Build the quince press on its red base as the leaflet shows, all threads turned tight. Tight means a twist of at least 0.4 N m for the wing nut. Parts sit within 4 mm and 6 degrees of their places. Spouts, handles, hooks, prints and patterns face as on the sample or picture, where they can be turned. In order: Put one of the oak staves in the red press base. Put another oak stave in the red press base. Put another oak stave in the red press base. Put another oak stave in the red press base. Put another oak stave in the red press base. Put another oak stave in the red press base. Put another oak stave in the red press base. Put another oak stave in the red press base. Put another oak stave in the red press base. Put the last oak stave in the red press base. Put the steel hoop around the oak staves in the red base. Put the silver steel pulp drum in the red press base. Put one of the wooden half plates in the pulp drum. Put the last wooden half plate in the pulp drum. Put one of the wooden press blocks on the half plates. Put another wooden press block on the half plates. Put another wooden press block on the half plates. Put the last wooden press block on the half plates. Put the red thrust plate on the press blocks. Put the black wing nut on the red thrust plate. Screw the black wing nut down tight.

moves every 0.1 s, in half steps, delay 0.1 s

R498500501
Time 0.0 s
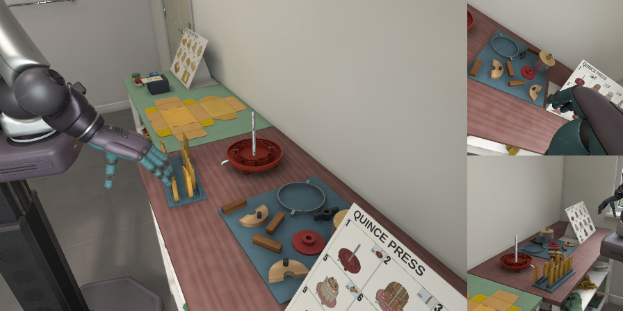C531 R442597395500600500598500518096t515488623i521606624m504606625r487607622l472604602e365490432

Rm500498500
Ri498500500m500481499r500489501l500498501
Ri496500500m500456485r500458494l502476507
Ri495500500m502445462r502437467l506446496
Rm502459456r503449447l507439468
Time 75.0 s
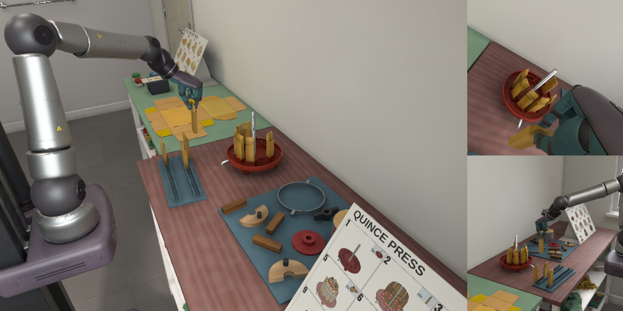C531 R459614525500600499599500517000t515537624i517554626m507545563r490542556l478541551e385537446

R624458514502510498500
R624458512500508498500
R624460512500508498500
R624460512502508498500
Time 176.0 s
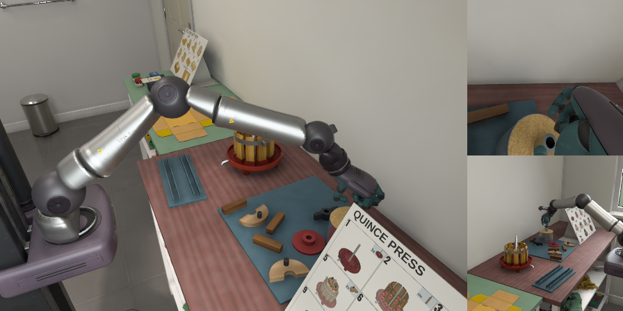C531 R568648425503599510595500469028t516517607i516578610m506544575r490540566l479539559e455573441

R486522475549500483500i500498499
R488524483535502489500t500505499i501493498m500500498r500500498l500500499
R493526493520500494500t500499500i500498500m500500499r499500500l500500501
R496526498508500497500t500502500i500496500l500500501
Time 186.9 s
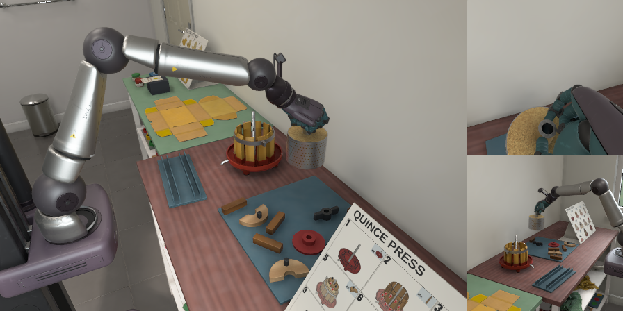C531 R542610469513591540595500469011t517528608i517563609m506545563r490543556l478542551e421546447

R440450608e450502549
R440452608
R440452608
R442454606
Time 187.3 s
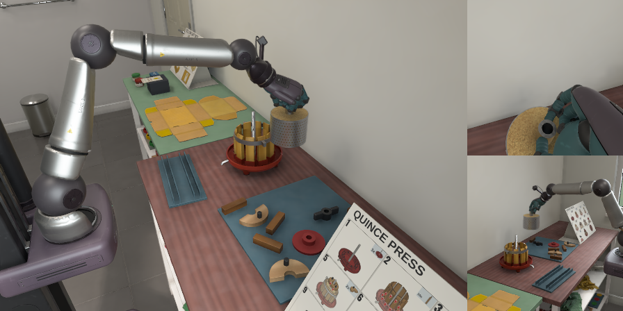C531 R532603489513591540595500469011t517528608i517563609m506545563r490543556l478542551e412545455

R443456604
R445460600
R447464595
R450468587
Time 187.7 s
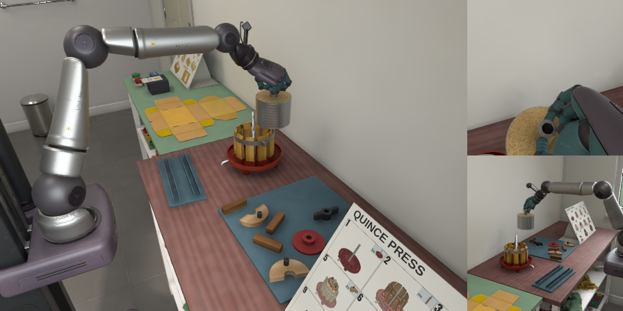C531 R523597508513591540595500469011t517528608i517563609m506545563r490543556l478542551e405547462

R453474581
R458478570
R464484562
R469492551
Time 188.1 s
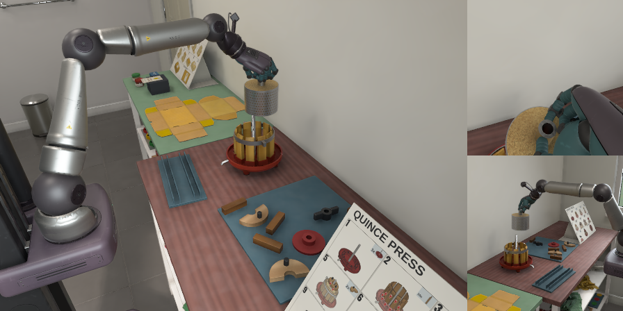C531 R515594523513591540595500469011t517528608i517563609m506545563r490543556l478542551e401550467

R472498543
R479504532
R484506522
R489510511
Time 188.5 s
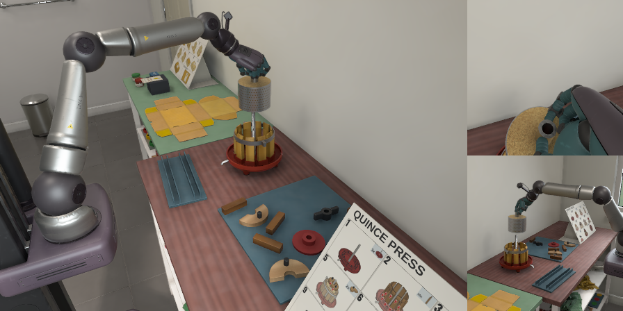C531 R510595532513591540595500469011t517528608i517563609m506545563r490543556l478542551e400552471

R492508505
R496502498
hold
hold
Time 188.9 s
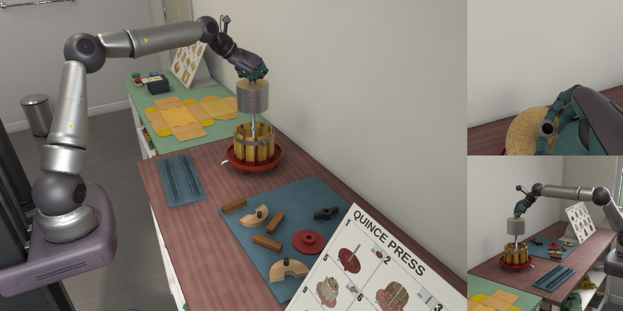C531 R509598534513591540595500469011t517528608i517563609m506545563r490543556l478542551e399553472

hold
hold
hold
hold
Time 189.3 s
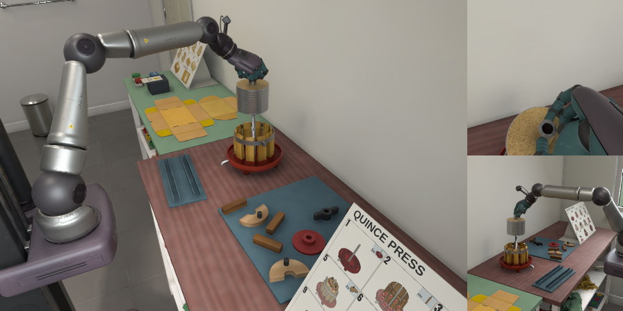C531 R509598534513591540595500469011t517528608i517563609m506545563r490543556l478542551e399553472

R497488492
hold
hold
R497490494
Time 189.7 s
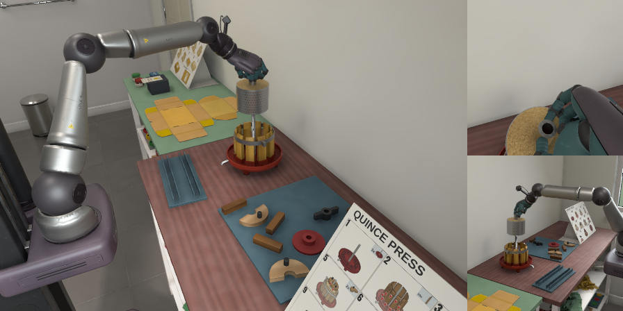C531 R509598534513591540595500469011t517528608i517563609m506545563r490543556l478542551e399553472

hold
hold
R499494494
R499498494
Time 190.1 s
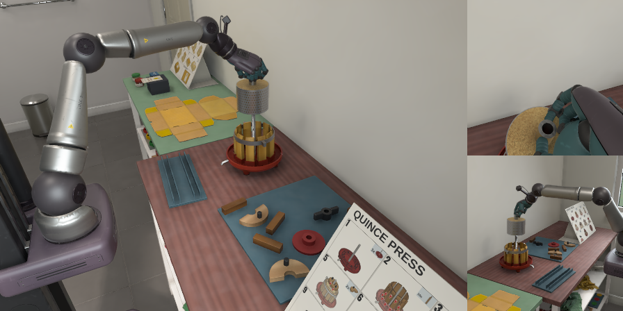C531 R509598534513591540595500469011t517528608i517563609m506545563r490543556l478542551e399553472

R501502494
R502504496
R502504496
R499506494
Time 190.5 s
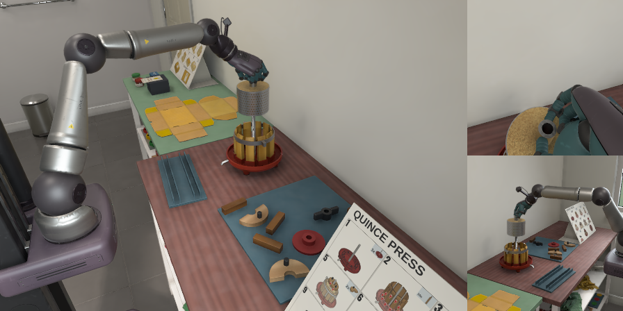C531 R509600534513591540595500469011t517528608i517563609m506545563r490543556l478542551e399553472

R497508494
R497508494
R497508494
R498504496
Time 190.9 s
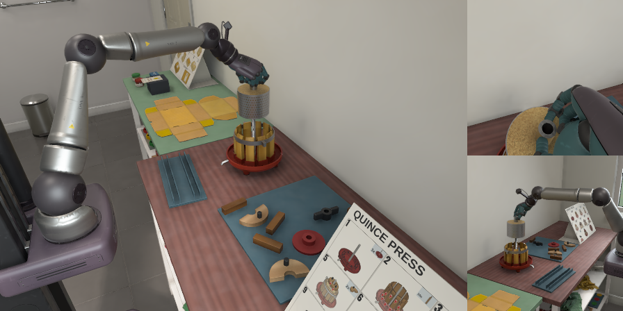C531 R510603534513591540595500469011t517528608i517563609m506545563r490543556l478542551e399554473

R498500496e499508510
hold
R497492494
hold
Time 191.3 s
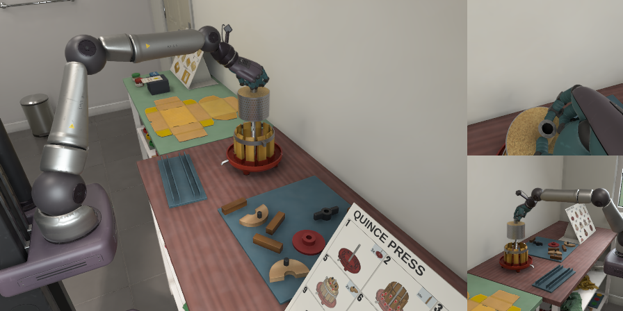C531 R510605534513591540595500469011t517528608i517563609m506545563r490543556l478542551e399555474

hold
R497496494
R496508496
R496526496
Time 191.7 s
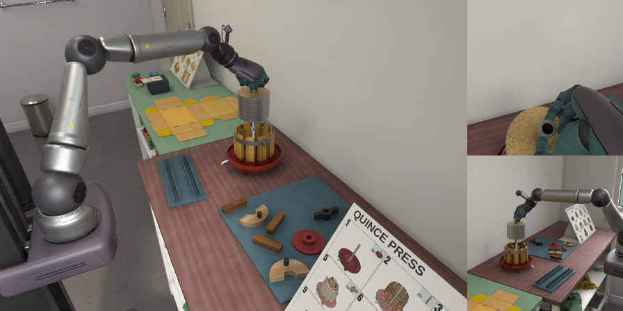C531 R510605534513591540595500469011t517528608i517563609m506545563r490543556l478542551e399555474

R496544496
R496558496
R496570496
R496578496
